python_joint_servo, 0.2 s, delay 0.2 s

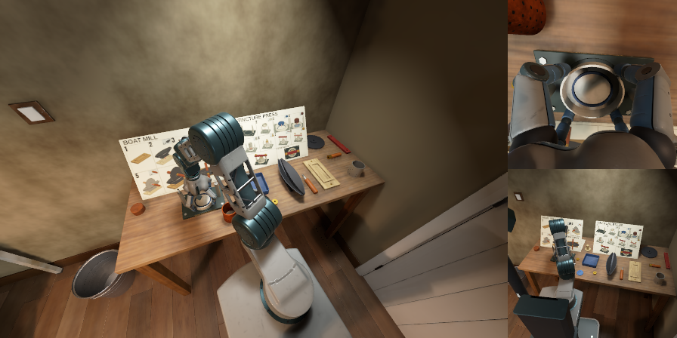R joints -7 -17 20 118 0 42 -20, 539 156 37, 0 -1 -100, 73 68 0, 104, tips 0 -61 157, 61 0 158, 0 62 157, -62 0 157. Torso joints 541. Base. Camera 12 129 714, 63 -30 -72, -42 -91 0
arm.servo_j([-0.117, -0.299, 0.353, 2.052, 0.008, 0.736, -0.342])
arm.gripper.move(0.104)
arm.move_thumb(0.000, -0.061, 0.157)
arm.move_index(0.061, 0.000, 0.158)
arm.move_middle(0.000, 0.062, 0.157)
arm.move_ring(-0.062, 0.000, 0.157)
torso.move(0.541)
base.move(0.000, 0.000, 0.000)

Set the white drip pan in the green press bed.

arm.servo_j([-0.117, -0.299, 0.351, 2.051, 0.008, 0.742, -0.342])
arm.gripper.move(0.077)
arm.move_thumb(0.000, -0.051, 0.157)
arm.move_index(0.044, -0.003, 0.156)
arm.move_middle(0.000, 0.045, 0.156)
arm.move_ring(-0.045, -0.003, 0.156)
